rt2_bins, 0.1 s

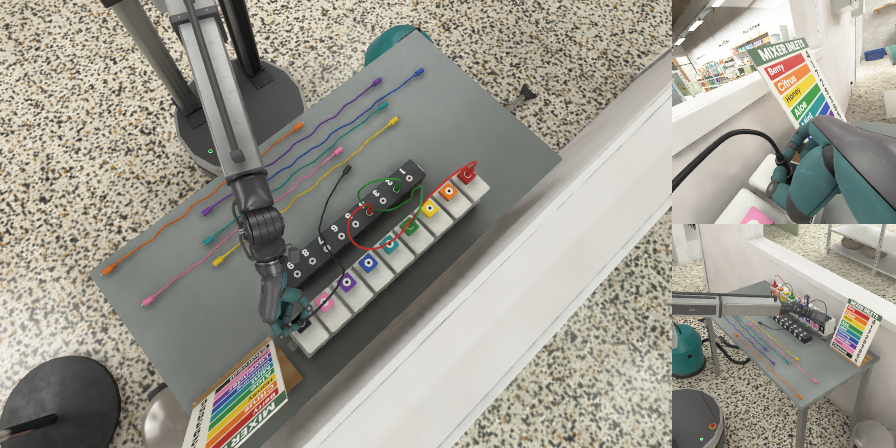R 973 -300 155, 76 25 -59, 30 -95 -1, 0, tips 21 35 104, 20 58 103, 7 33 70, -8 29 64, -17 31 56. Base. Camera 1008 -258 948, -20 18 -96, 61 79 2

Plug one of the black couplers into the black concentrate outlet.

0 128 128 128 128 128 128 255 128 128 128 128 128 128 128 128 128 128 128 128 128 128 128 128 128 128
